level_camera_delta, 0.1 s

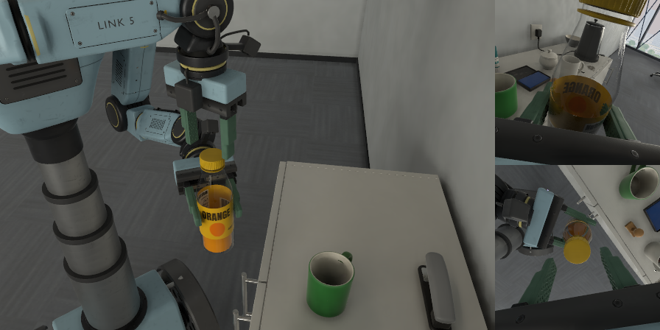R -63 350 527, 0 100 0, 82 0 -58, 62. L -57 488 513, 29 19 -94, -96 0 -29, 60. Camera 674, -1 60 80, 100 1 0

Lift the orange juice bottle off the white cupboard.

R501506500500500500500 L500500500500500500490
